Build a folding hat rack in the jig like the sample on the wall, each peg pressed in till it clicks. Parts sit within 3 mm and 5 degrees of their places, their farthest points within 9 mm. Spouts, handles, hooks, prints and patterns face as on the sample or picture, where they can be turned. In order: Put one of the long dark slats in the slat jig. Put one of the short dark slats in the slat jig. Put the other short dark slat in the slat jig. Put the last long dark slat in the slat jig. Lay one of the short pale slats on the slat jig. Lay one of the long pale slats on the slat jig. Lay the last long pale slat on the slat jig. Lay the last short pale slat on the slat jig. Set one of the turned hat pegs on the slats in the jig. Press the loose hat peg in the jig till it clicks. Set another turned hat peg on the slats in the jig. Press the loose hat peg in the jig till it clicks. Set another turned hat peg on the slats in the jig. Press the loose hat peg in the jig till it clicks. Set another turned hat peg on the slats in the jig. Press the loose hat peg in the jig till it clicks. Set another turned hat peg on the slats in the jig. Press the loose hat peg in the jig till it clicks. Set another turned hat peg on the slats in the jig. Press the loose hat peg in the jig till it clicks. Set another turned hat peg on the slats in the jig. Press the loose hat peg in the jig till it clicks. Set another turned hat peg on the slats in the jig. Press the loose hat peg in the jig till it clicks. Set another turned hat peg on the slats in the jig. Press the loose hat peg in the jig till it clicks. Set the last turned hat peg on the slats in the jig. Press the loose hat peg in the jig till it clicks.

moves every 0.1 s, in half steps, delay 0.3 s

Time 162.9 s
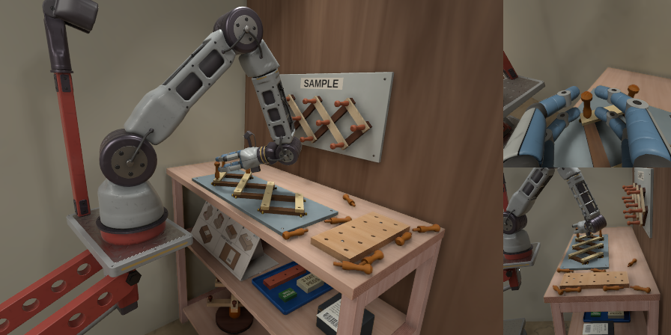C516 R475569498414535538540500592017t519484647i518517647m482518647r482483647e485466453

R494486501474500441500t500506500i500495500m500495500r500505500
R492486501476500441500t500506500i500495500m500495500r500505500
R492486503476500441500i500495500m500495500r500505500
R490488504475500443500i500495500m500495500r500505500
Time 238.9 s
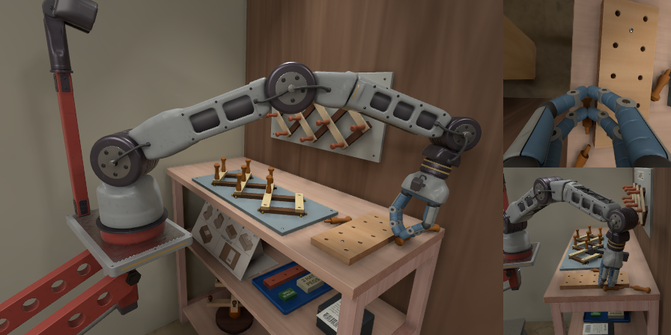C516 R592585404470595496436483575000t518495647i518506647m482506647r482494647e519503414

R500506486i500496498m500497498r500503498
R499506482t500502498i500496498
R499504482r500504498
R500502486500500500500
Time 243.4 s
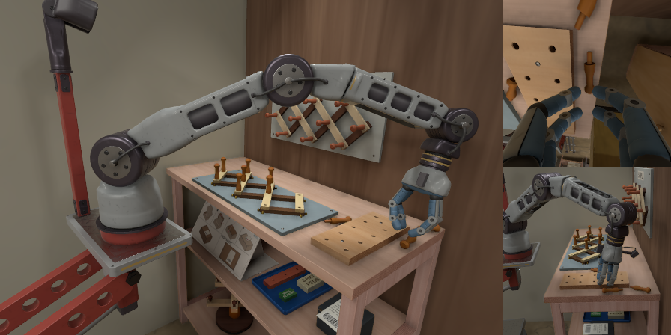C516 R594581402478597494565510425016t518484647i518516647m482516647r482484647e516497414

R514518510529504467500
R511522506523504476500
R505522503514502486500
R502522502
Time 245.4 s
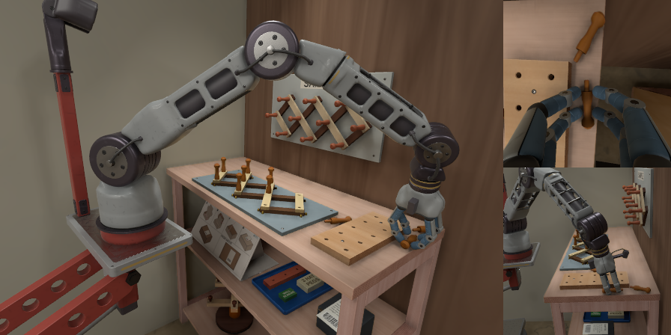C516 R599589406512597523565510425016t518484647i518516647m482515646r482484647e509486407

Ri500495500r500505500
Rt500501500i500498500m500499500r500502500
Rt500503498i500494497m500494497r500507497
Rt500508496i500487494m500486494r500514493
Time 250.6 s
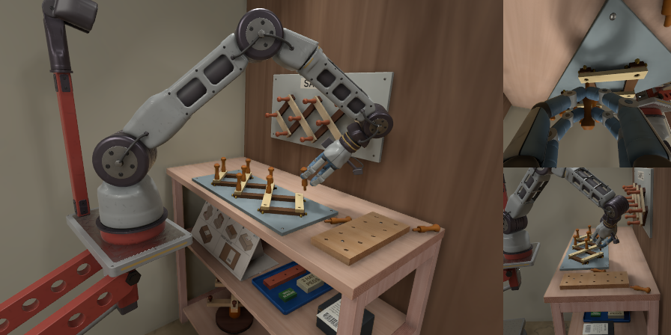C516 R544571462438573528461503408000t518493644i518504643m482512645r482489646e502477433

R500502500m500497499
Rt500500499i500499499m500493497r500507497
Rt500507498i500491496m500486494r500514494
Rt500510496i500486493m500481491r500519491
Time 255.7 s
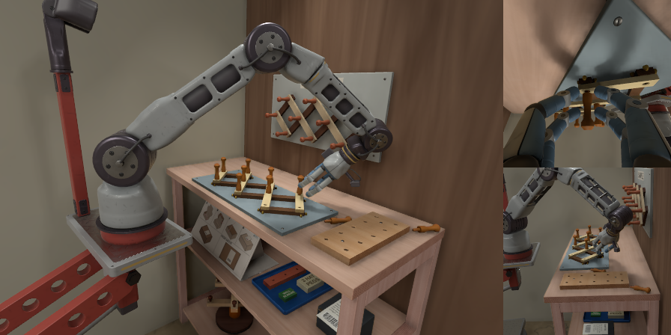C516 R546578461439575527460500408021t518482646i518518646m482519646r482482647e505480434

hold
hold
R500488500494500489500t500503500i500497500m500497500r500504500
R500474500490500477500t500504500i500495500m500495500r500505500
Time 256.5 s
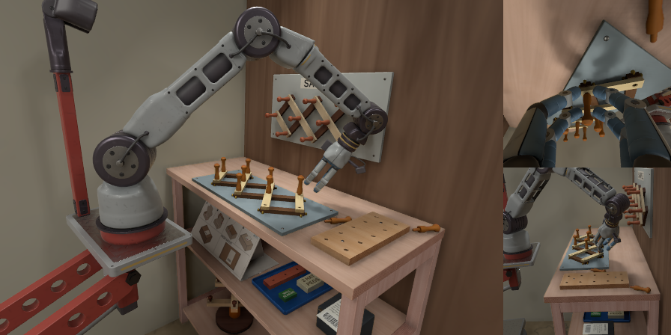C516 R549572460457588519460500409013t518485646i518515646m482515647r482486647e495470435

R454484519487500468500t500504500i500495500m500495500r500506500
R447488523487500472500t500504500i500495500m500495500r500506500
R451492522490500475500t500504500i500495500m500495500
R460500518493500481500t500504501i500496500m500496500
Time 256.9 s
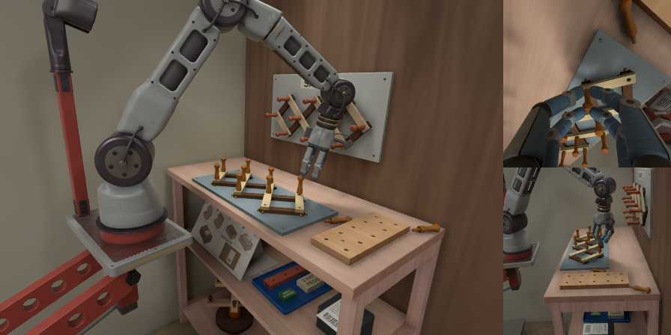C516 R543566463485599506459500409003t518490646i518509647m482509647r482491647e475455437

R475508510494500489500t500504498i500494497m500493497r500508496
R490514504t500515492i500477487m500477487r500524487
R498516500t500511495i500484492m500483492r500517492
R500518500t500503499i500494498m500493498r500507498
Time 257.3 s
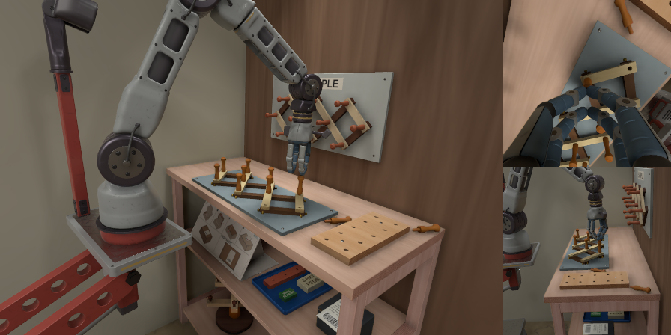C516 R535565467500600500459500409000t518493647i518506647m482507647r482494647e463449438

R498524500i500495499m500494498r500505498
R498528498t500503498i500496499m500494497
R500528498t500516491i500480489m500477486r500524486
R500530500t500529482i500465475m500461471r500539470
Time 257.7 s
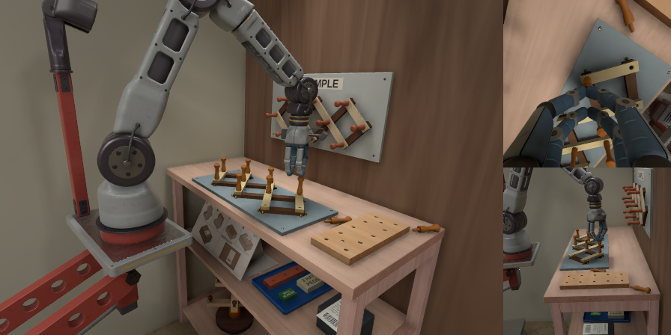C516 R535568467501600499459500409000t518493647i518504645m482506647r482494647e464450439

R498530498t500534477i500459467m500455462r500546460
Rt500530481i500462473m500459468r500542467
Rt500526485i500467479m500464475r500538473
Rt500522489i500472484m500469480r500533479
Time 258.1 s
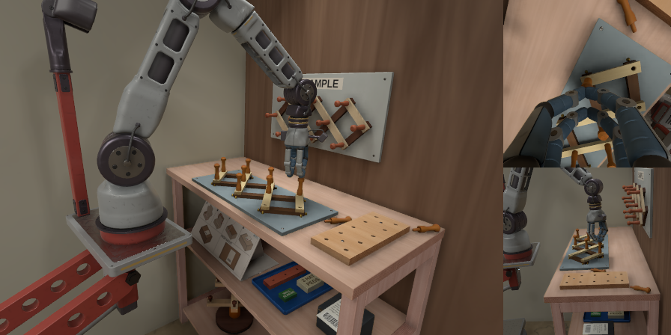C516 R535569467502600500460501409000t518494645i518503643m482505646r482495646e464450439

Rt500520490i500475487m500472483r500530482
R495520497t500515493i500482491m500479488r500522487
R493510495t500504498i500496499m500494496r500507495
R495498495t500496501i500507503m500505500r500495499
R497486496t500496501i500508503m500505500r500494500
R501480496
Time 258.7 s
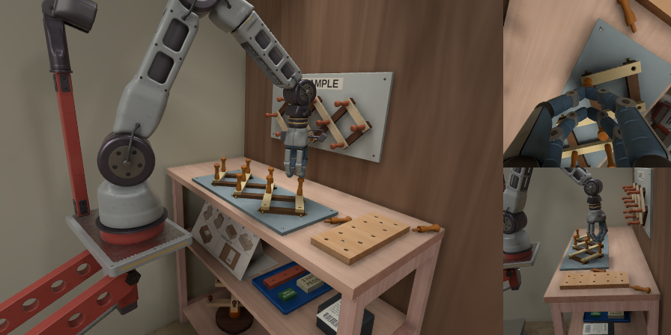C516 R535569467502600500459501409000t518494645i518503643m482505646r482495647e464450439

R507480491499498504500m500503501
R521490478496490511500
R536498462493482519500
R555512441491476530500
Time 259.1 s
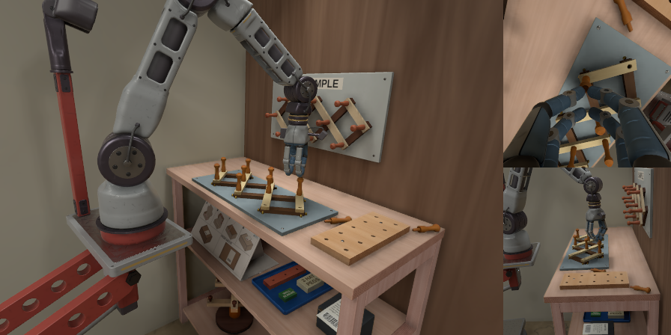C516 R535566466500600499460499409004t518489646i518510646m482510646r482490646e463449438

R569524422490470536500
R577536413492466542500
R577540413493466544500
R569542424494470539500
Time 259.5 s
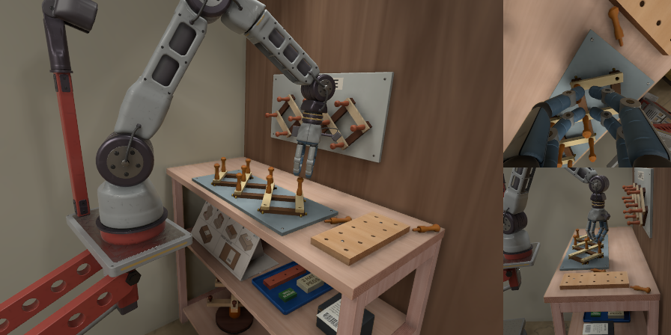C516 R543566455483598493475489404005t518489646i518511646m482511647r482489646e480458437

R553538441497476531500
R534532460499484520500
R519524477500492510500
R507512491
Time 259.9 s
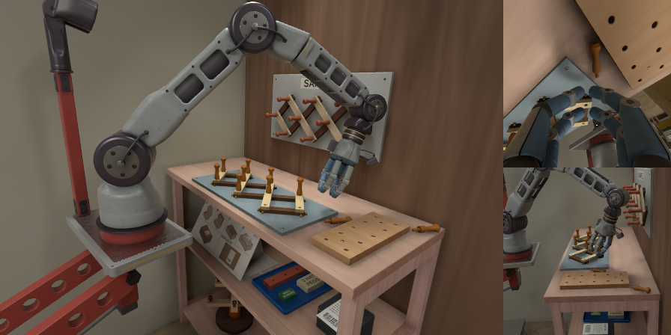C516 R558574437457589483502482402005t518489646i518511646m482511647r482489646e503478435

hold
R500500502500500500500
hold
hold
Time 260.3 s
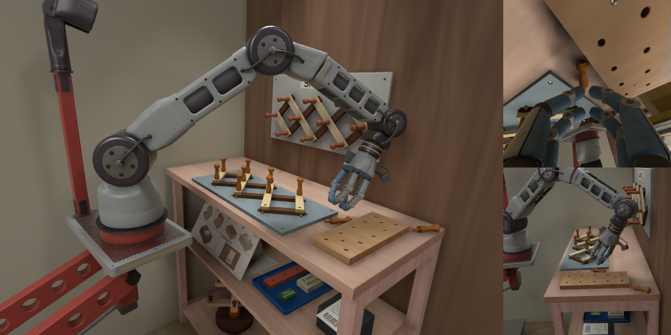C516 R561578432452585480509482402005t518489646i518511647m482511647r482489646e507483434

R500500500
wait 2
R500506500
R500514500
R500522500
R498526500
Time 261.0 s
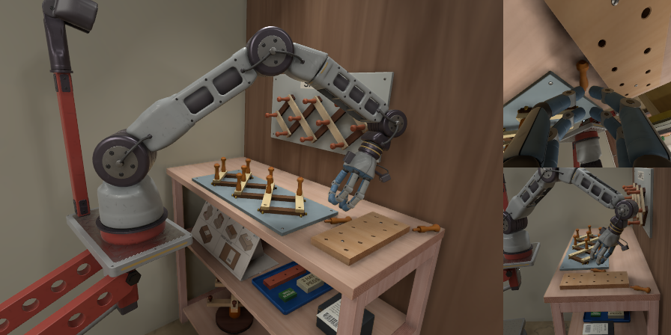C516 R561578433452585480509482402005t518489646i518511647m482511647r482489646e508484434

R498526500
R500520500
R502514500
R502508500
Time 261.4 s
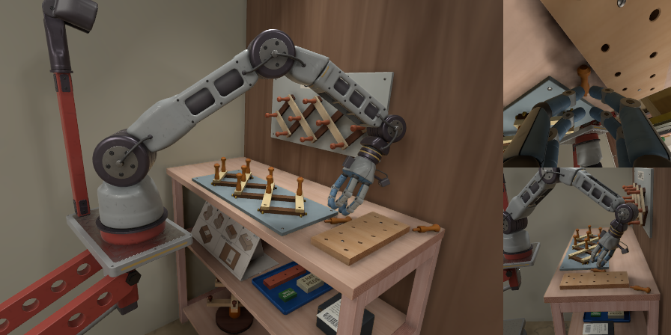C516 R561583433452585480509482402005t518489646i518511646m482511647r482489646e509486434

R503504506
R504504512
R506502515
R506500515
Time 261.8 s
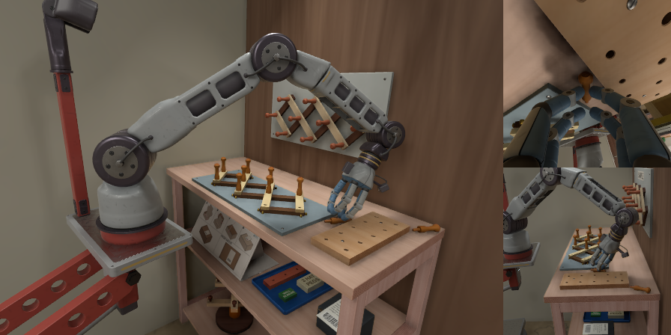C516 R561586433452585480509482402005t518489646i518511646m482511647r482489646e510487434

R506500509
R503502504
hold
hold
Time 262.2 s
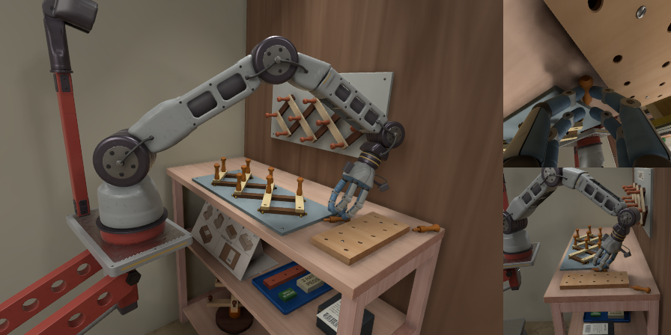C516 R563586436452585480509482402006t518489646i518511647m482511647r482489646e511489436

R500500500
hold
hold
Rt500496500i500504500m500504500r500496500
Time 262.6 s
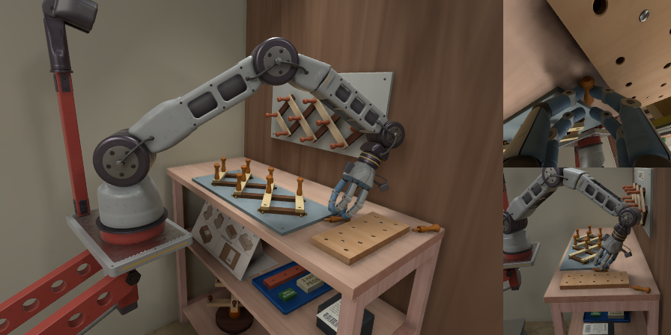C516 R563586436452585480509482402006t518489646i518511647m482511647r482489646e511489436

Rt500493500i500508500m500507500r500493500
Ri500508500m500506500r500494500
Ri500504500
hold
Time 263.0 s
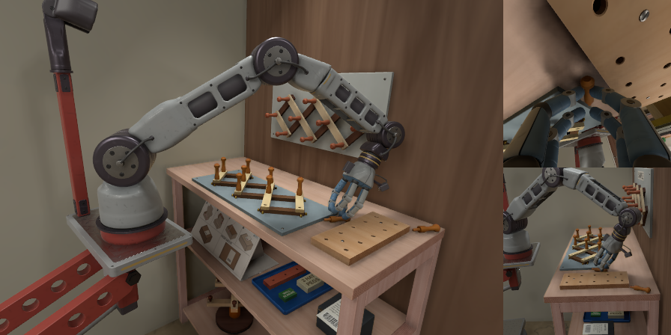C516 R563586436452585480509482402010t518487646i518513647m482513647r482488646e511489436

Ri500499500
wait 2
R498500498502498498500
R493500495505496495500
R491502493509494493500
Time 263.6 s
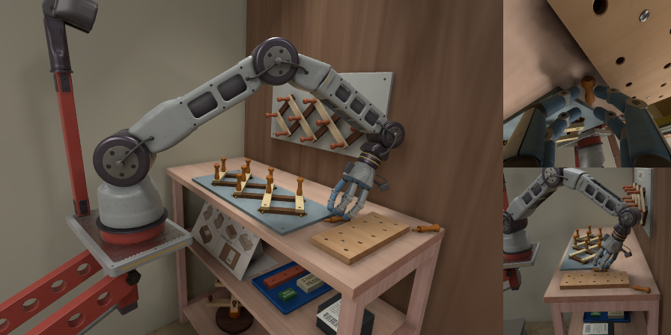C516 R563586436452585480509482402019t518482646i518518647m482517647r482483647e511489436

R493506495511492492500
R495508497507494495500
R497510496504498497500
hold
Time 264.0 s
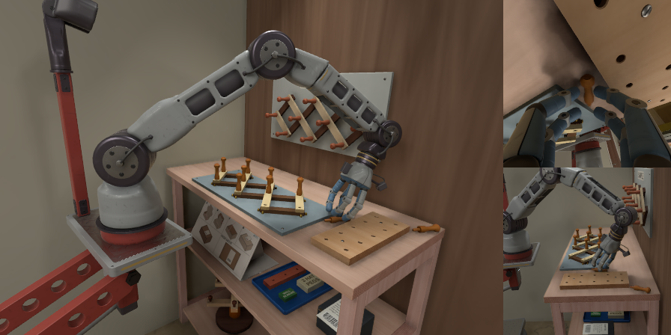C516 R561587435457589483513487402019t518482646i518518647m482517647r482483647e508484434

R500502500
hold
hold
Rt500501501i500498500m500498500r500502500
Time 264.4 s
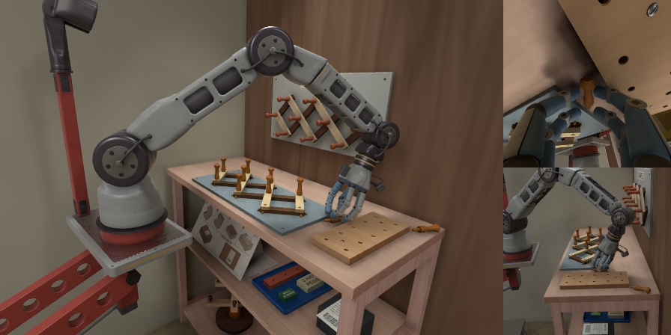C516 R561588435458589484513489402019t518483646i518518647m482517647r482483647e508484434

Rt500504501i500495500m500494500r500505500
R500502500
Rt500505500i500495500m500494500r500505500
Rt500503499i500497499m500497499r500503499
Rt500507497i500491496m500491496r500509496
Rt500512495i500484493m500485493r500515493
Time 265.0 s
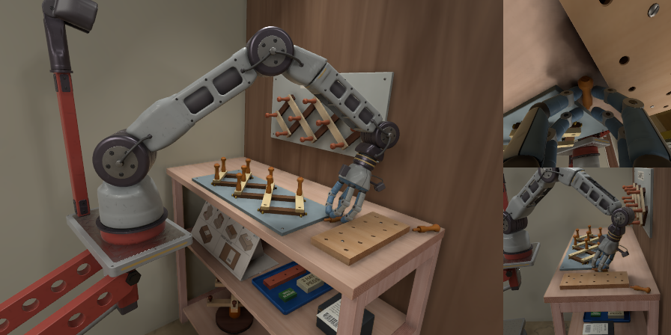C516 R561588435458589484513489401011t518486647i518513647m482512647r482487647e507484434

Ri500483493m500485493r500514494
Rt501507497i500490496m500495498r500505498
Rt501505498i500492497m500497499r500502499
hold
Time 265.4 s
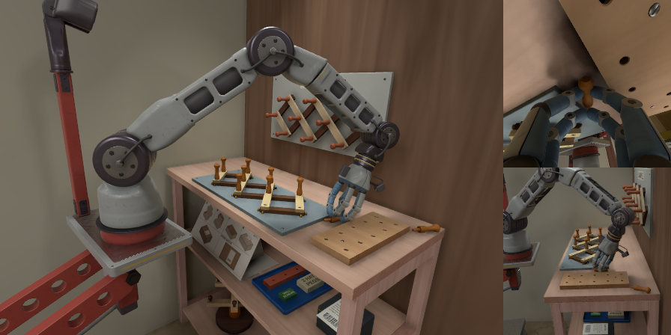C516 R561589435458589484513489401007t518489646i518512646m482505644r482494644e508484434

Rt500507497i500490496m500495497r500505498
R500502500t500508497i500488495m500493497r500507497
R500502500500498500500t500507497i500490496m500495498r500505498
R500500500t500506498i500491497m500496499r500504499
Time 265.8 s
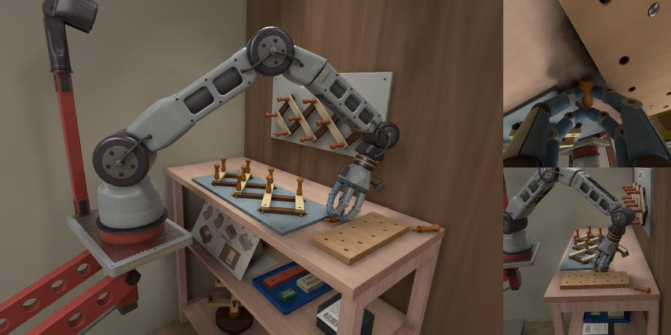C516 R561588435458589484513489402007t518488646i518512646m482505644r482493644e508484434

R500494500t500507497i500489495m500494497r500506497
R500484498t500506498i500491497m500496498r500504499
R501472494502496502500t500505498i500492497m500497499r500503499
R504466485502488502500m500497499
R507472468504476501500
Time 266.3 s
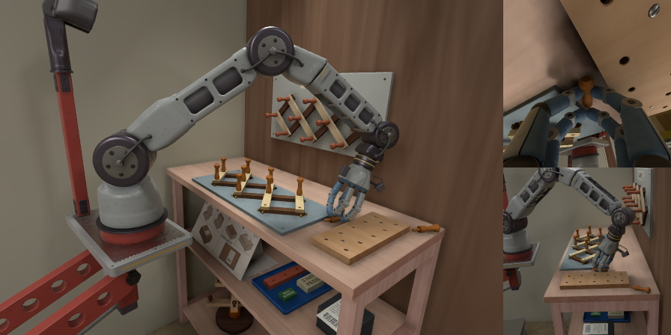C516 R561588435458589484514489402007t518488646i518512646m482506644r482493644e507483434

R509480454509464503500
R511494444509456505500
R513506439509452505500
R510514450507460503500
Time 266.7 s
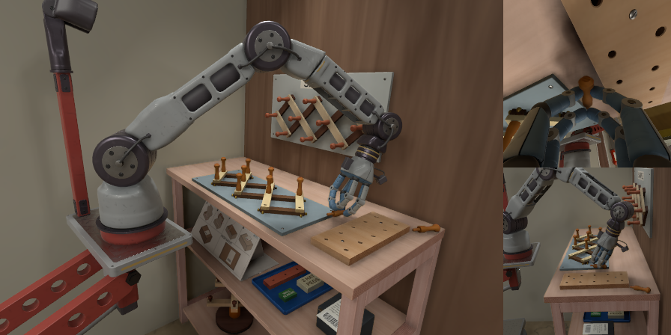C516 R562581430460590481527492404008t518488646i518512646m482506645r482493645e505480431

R507514465504472501500
R503514483502486502500
R501510494498496502500
R502504500495500505500
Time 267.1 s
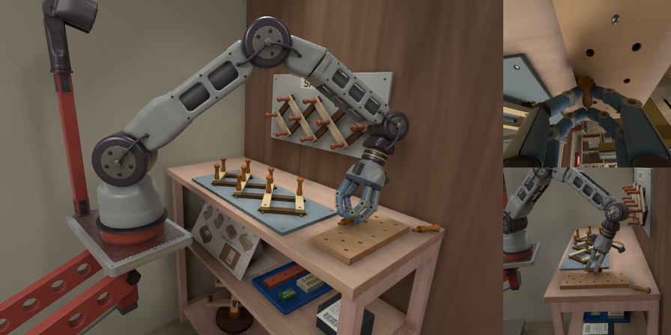C516 R564583418464590475555499417008t518488646i518512646m482506645r482493645e505480428

R502502502492500511500t500506498i500491497m500496498r500504498
R505502503485500521500t500508497i501489496m500494497r500506497
R505502505478500528500t500509496i501487495m500492496r500508496
R505502507474500530500t500511495i501485493m500490495r500510495
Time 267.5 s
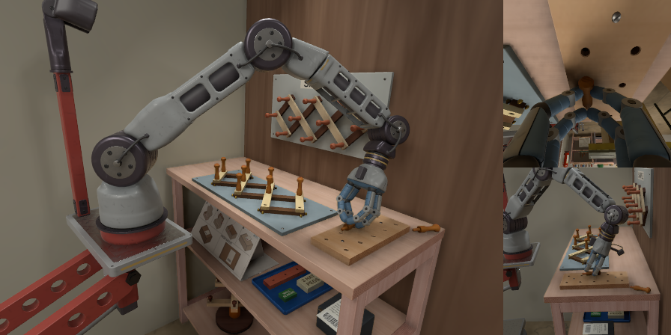C516 R565584416462588472559500419008t518488646i518512646m482506645r482493645e508483429

R507502505474500530500t500512495i501484493m500488495r500511495
R505502505480502526500t500513494i501482491m500487493r500513494
R503504504486502516500
R500502502493500509500
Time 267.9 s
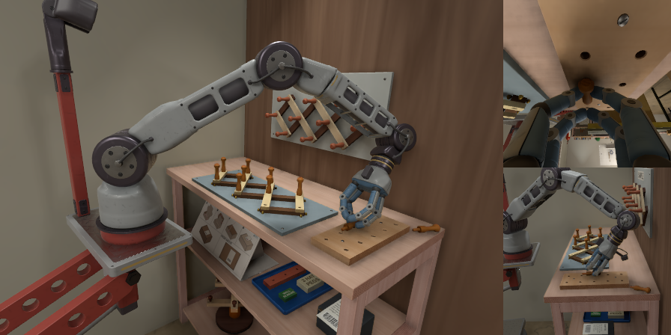C516 R566583417446574460559499419007t518488646i518511646m482505644r482494644e516498433

R500500502
R500490500
R500480500
R498476500t500508497i500488495m500493497r500507497
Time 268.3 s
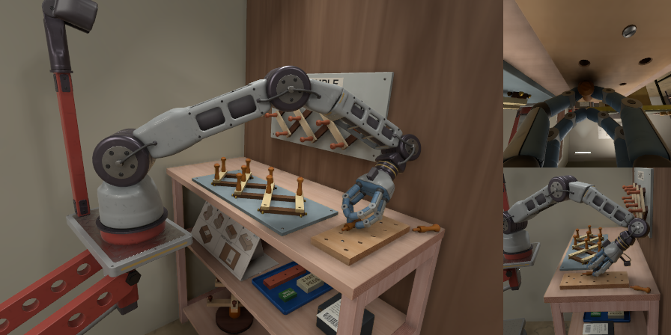C516 R566583417438564455559500419006t518489646i518511646m482505644r482494644e519504435

R500476500t500505498i500493497m500498499r500502499
R500484500
Rr500503499
hold
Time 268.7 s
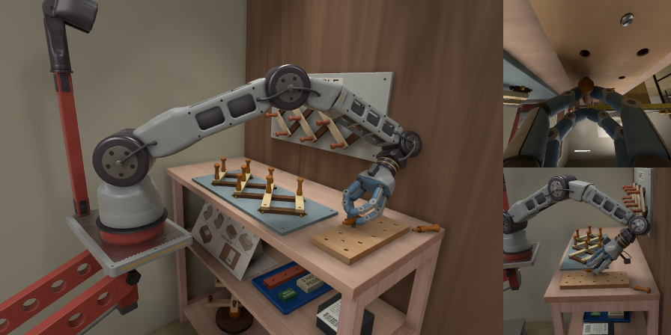C516 R566579417438564455559500419007t518488646i518511646m482505644r482494644e518502435

hold
R492500503506498501500
R485498506517494503500
R471492511531488505500
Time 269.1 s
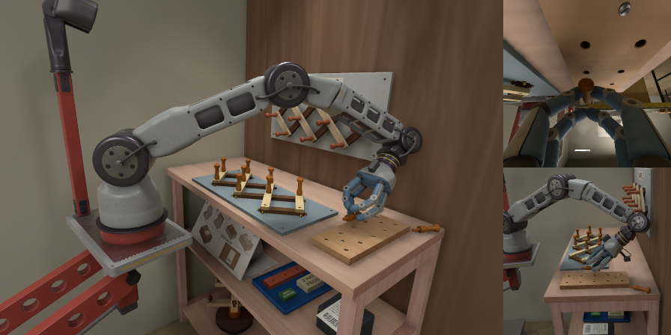C516 R566577417438564455559500419008t518488646i518512646m482506644r482493644e518502435

R460492515546484507500
R448488518556478507500t500506498i500491497m500496498r500504498
R440488520564474506500t500508497i500489496m500494497r500506497
R437486522567470503500t500509496i500487494m500492496r500508496
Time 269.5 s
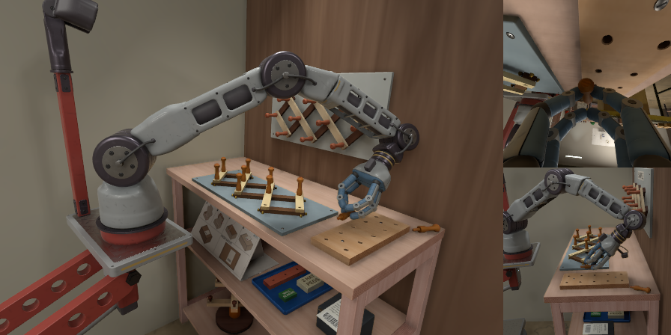C516 R560577420439571465565519426008t518488646i518512646m482506644r482493644e513492433

R438488520567470501500t500510496i500485494m500490496r500510496
R439488522566470498500t500511495i500483493m500489495r500511495
R438488520566468496500t500513494i500481491m500487493r500513494
R439488522565466492500i500482492
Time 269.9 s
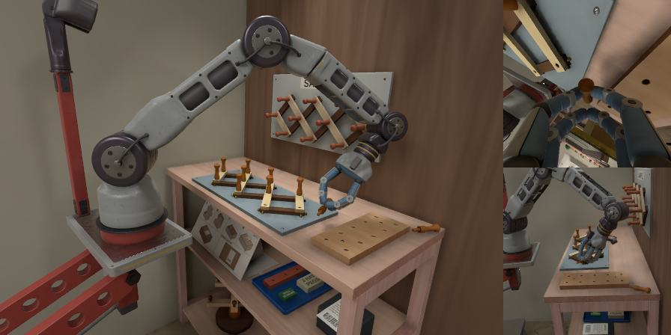C516 R547575426443581489577549459007t518489646i518512646m482505644r482494644e502476427

R438490520565468488500
R438488520562468484500
R438490520562468482500
R439490522561468478500
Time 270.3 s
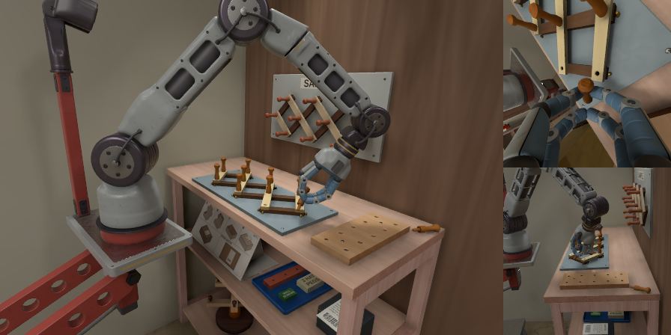C516 R533572431448584516585552505006t518489646i518511646m482505644r482494644e490464422

R438492520561468476500
R444496519555472475500
R456504515545478479500
R469506511530484485500
